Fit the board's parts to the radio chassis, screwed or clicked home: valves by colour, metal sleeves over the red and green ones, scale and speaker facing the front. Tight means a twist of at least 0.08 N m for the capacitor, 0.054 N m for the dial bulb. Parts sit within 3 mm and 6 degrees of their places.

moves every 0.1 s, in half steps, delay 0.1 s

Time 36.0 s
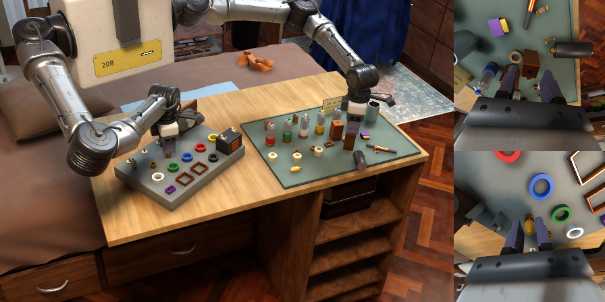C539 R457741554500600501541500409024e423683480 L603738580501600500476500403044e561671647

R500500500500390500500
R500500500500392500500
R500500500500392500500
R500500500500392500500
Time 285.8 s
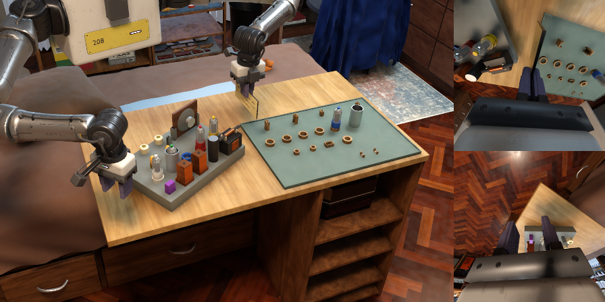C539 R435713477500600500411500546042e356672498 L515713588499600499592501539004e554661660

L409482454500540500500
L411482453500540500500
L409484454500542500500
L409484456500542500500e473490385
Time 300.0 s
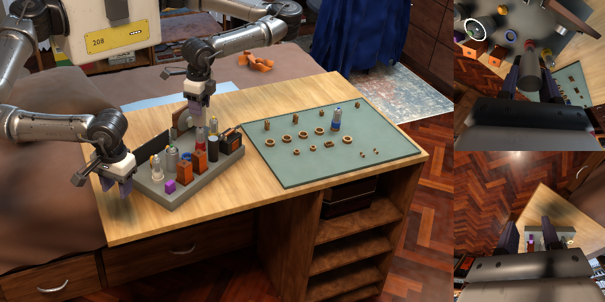C539 R435713477500600500411500546042e356672498 L481711563500600499541500591040e545663615

hold
L502508500
L502518500
L502528502
L500532500
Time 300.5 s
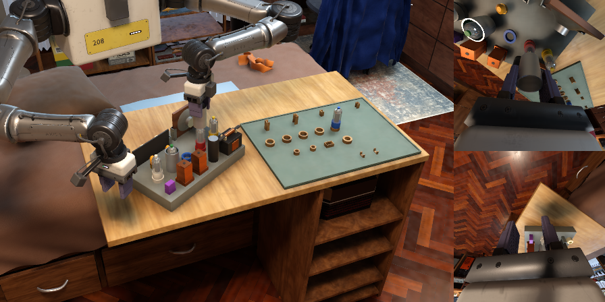C539 R435713477500600500411500546042e356672498 L482713563500600500541500591040e545664615

L500546500
L500560500
L500568500
L500566500
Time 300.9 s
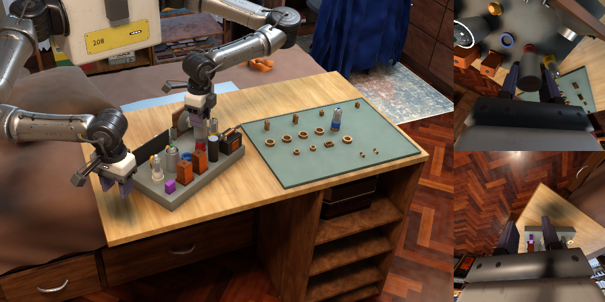C539 R435713477500600500411500546042e356672498 L482724563500600500541500591040e544669615

L500554500
L500542500
L500530500
L500522500
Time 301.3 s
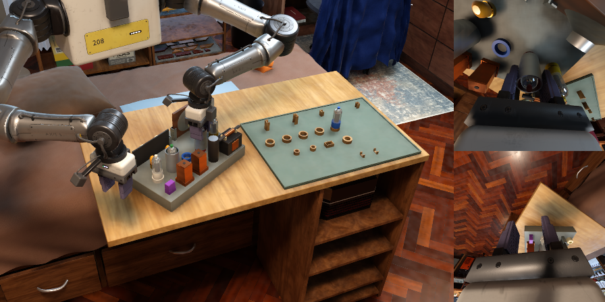C539 R435713477500600500411500546042e356672498 L482734563500600500541500591040e543676616

L500520500
L500520500
L500516500
hold
hold
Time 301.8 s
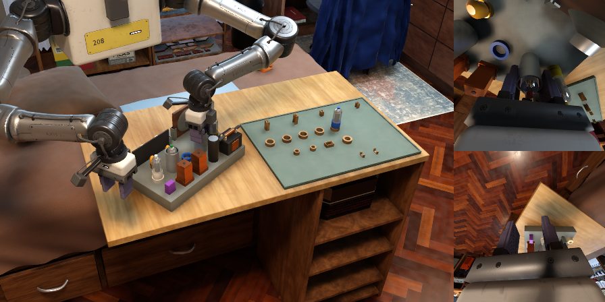C539 R435713477500600500411500546042e356672498 L482736563500600500541500591040e543677616

L500510500
L500504500500500500511
hold
hold
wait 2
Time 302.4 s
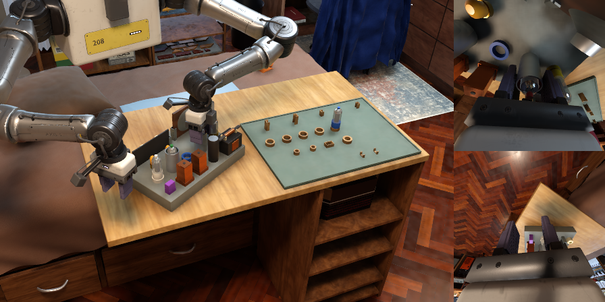C539 R435713477500600500411500546042e356672498 L482737563500600500541500591050e543677616

hold
L500476500
L502450502500500500489
L512422503
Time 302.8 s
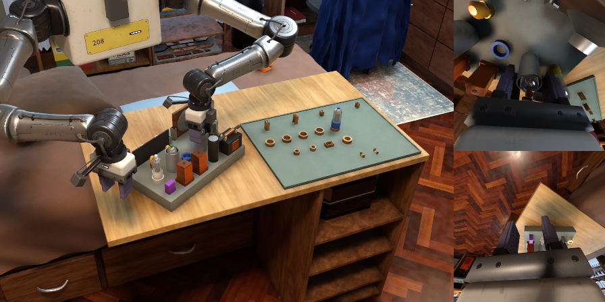C539 R435713477500600500411500546042e356672498 L482734563500600500542500591051e543677616

L527412510e521440521
L555430521e529446550
L582460531
L601490538
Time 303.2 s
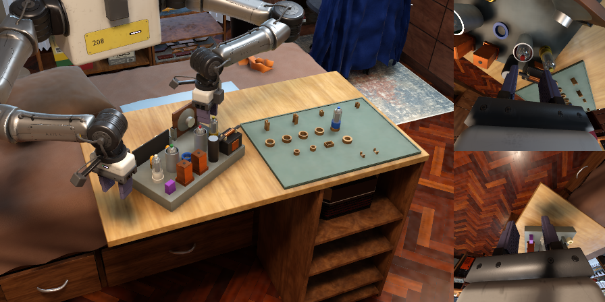C539 R435713477500600500411500546042e356672498 L489719566500600499541500591040e547666621

L605506542
L605514540
L605514540
L607514539
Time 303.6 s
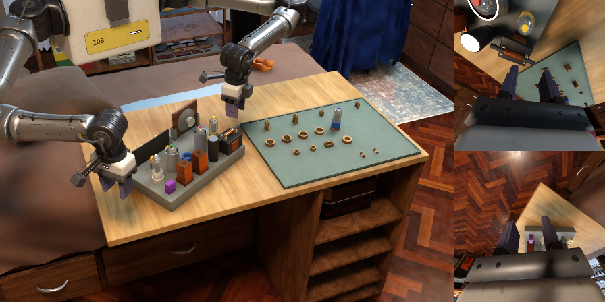C539 R435713477500600500411500546042e356672498 L511720574500600500541500591040e553664641

L605514540
L605514538
L605512538e498486566
L605512540
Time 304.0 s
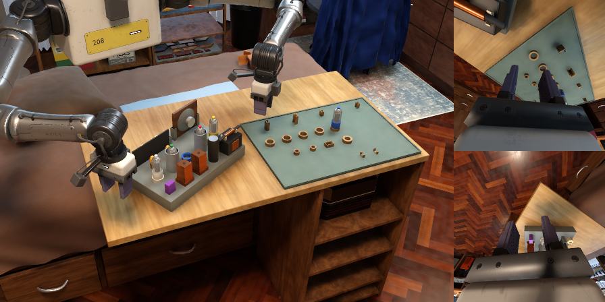C539 R435713477500600500411500546042e356672498 L533722582500600500541500591040e553663658

L605512540
L605514540
L605512538
L605512540
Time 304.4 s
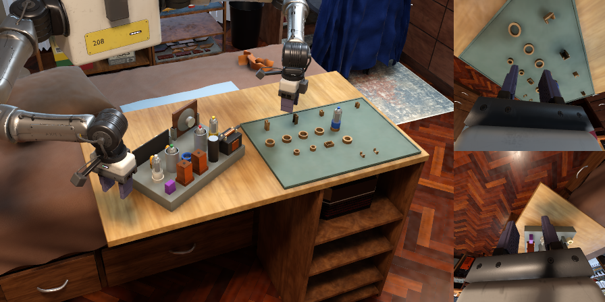C539 R435713477500600500411500546042e356672498 L554725590500600500542500591040e553661669

L605512540
L605514538
L605514538e500498500
L601516538e502498494
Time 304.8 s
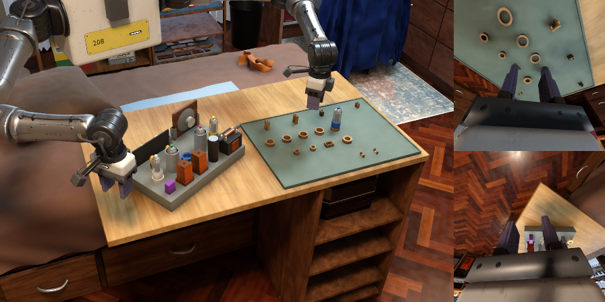C539 R435713477500600500411500546042e356672498 L576728598500600500541501591040e552662673

L596518536
L574520527
L549518517
L524512506
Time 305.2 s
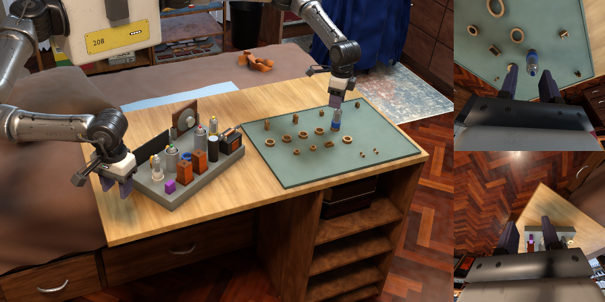C539 R435713477500600500411500546042e356672498 L594731604500600500541501591040e552662671

hold
hold
hold
L500516500500498500500
L498534498
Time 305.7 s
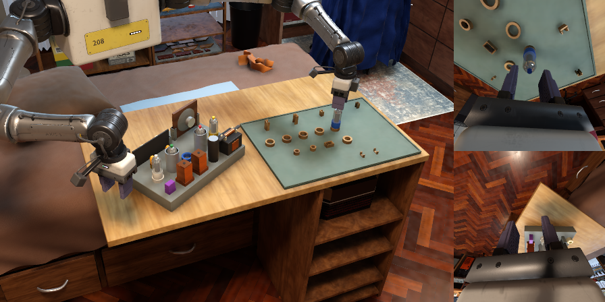C539 R435713477500600500411500546042e356672498 L596732605500600500541500591040e552663670

L498548498
L498548498
L500540500
L500528500
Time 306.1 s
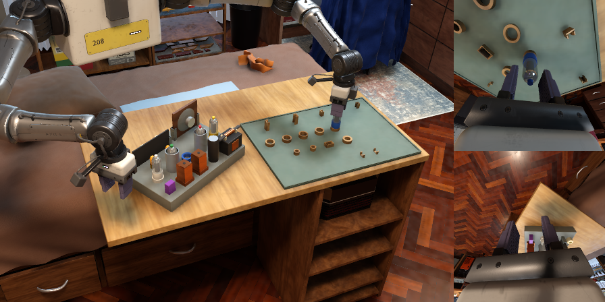C539 R435713477500600500411500546042e356672498 L596741605500600500541500591040e552666668

L500514500
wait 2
L500500500500500500460
hold
L500500500
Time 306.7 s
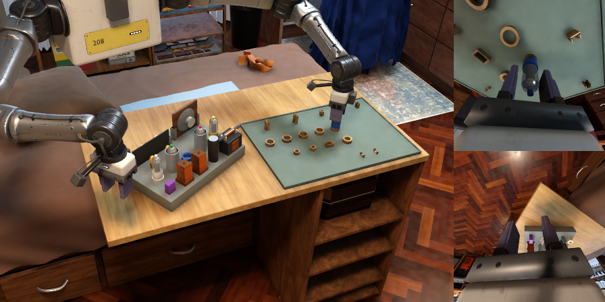C539 R435713477500600500411500546042e356672498 L596744605500600500541500591040e552668667

hold
hold
hold
hold
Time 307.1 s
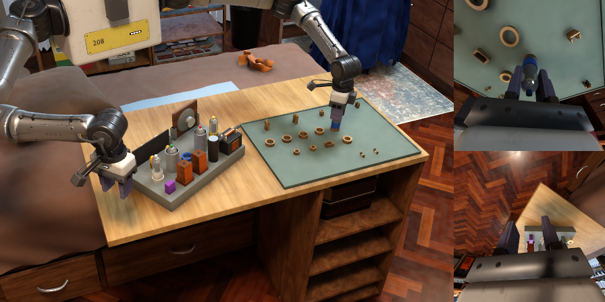C539 R435713477500600500411500546042e356672498 L596744605500600500541500591027e552668667

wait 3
L500476500
L496450498
L477428489
L455422481e499466524
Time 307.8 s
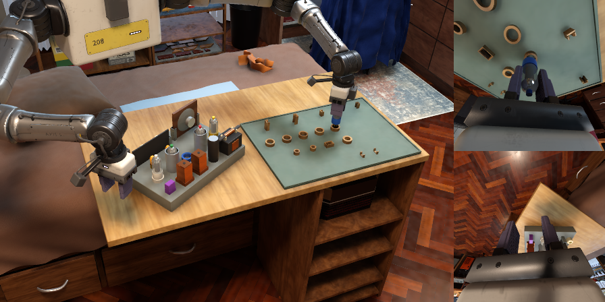C539 R435713477500600500411500546042e356672498 L595738604500600500541500591027e552666668

L426438467
L407462460
L397478454
L395480454
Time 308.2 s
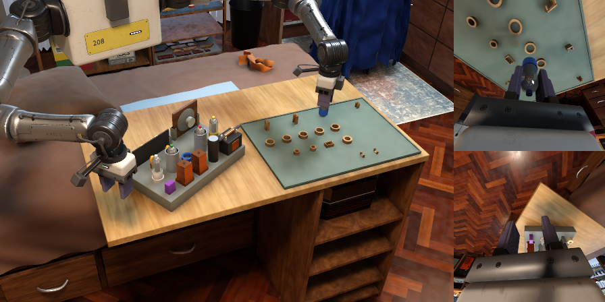C539 R435713477500600500411500546042e356672498 L579726598500600500541500591027e552661672

L395482454
L397482454
L397482454e506496466
L397480454e505494460
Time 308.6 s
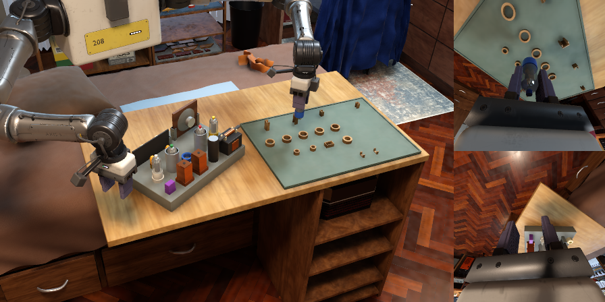C539 R435713477500600500411500546042e356672498 L558723589500600500541500591027e552661670

L397480452e507496449
L397482454
L397482454
L397478454
